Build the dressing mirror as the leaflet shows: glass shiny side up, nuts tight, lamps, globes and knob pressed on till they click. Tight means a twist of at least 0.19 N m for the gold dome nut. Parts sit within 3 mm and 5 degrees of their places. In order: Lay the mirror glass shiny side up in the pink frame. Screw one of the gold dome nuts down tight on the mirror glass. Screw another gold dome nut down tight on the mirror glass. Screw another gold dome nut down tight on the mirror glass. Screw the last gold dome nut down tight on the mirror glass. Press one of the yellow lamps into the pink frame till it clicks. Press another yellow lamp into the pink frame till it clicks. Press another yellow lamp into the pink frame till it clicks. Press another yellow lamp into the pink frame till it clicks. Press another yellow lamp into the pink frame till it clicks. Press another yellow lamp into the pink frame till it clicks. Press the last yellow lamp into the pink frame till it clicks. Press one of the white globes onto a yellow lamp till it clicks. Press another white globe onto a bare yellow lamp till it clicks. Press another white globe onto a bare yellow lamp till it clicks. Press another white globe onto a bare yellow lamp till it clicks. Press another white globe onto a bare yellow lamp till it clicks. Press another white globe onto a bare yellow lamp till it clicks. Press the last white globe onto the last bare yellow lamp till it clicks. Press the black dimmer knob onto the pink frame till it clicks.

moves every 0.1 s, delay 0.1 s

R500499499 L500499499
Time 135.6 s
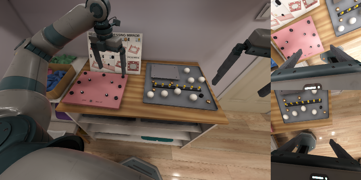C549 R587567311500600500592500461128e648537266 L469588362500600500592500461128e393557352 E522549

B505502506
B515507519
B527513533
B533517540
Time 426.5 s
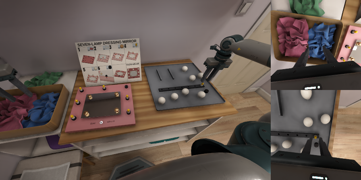C549 R622627382500600500600500503029e651553301 L357606331500600500590500543060e339556250 E481549

hold
R499499499
R498499499
hold
R498498499
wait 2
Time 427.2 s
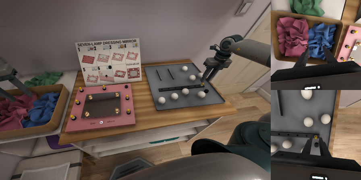C549 R621627382500600500600500503029e650553302 L357606331500600500590500543060e339556250 E481549

hold
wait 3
R500506499
R500513499
R501520499
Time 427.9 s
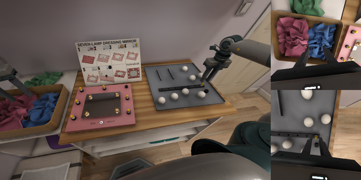C549 R621628382500600500600500503029e650553302 L357606331500600500590500543060e339556250 E481549

R500523499
R500520499
R500515498
R500507499
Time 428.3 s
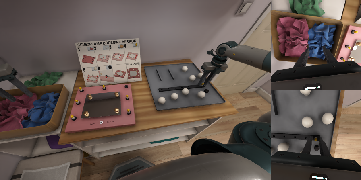C549 R621636382500600500600500503029e650555302 L357606331500600500590500543060e339556249 E481549

hold
hold
R500499499500500500471
hold
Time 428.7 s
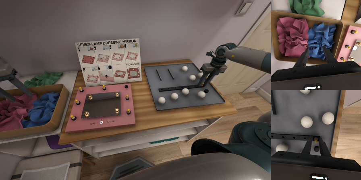C549 R621638382500600500600500503029e650555303 L357606331500600500590500543060e339556250 E481549

hold
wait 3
R500491499
R499480499
R497463499
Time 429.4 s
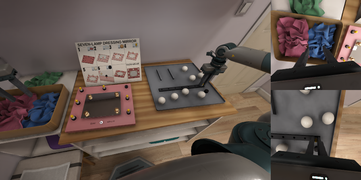C549 R622637382500600500600500503014e650555303 L357606331500600500590500543060e339556249 E481549

R491451498
R474453497
R456464496e492498517
R441480496e488501524
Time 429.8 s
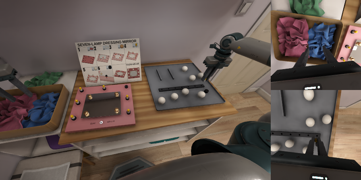C549 R618623381500600501600500503014e650553302 L357606331500600500590500543060e339556250 E481549

R434490496
R432496495
R432498495
R432499495
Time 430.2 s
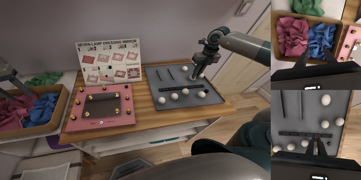C549 R597618381501600500600499503014e645554311 L357606331500600500590500543060e339556249 E481549

R431499495
R431499495e469506538
R431499495
R432499495
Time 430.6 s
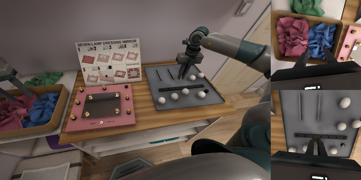C549 R572618379501600500600499503014e636557323 L357606331500600500590500543060e339556249 E481549

R432499495
R432499495
R432499495
R432499495
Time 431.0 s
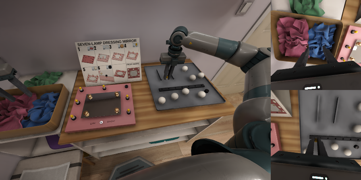C549 R549618378501600500600499503014e622559337 L357605331500600500590500543060e339556249 E481549

R432499495
R432499496
R432499495
R432501495e439502525
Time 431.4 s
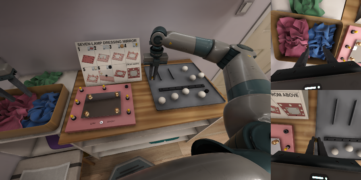C549 R524618377501600500600499503014e604561349 L357605331500600500590500543060e339556249 E481549

R432502495
R435505496
R440509496
R450513496
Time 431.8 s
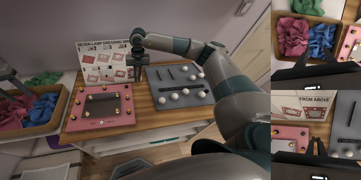C549 R501619376501600499600499503014e582562357 L357606331500600500590500543060e339556249 E481549

R462516497
R477515498
R489512499
R497507499
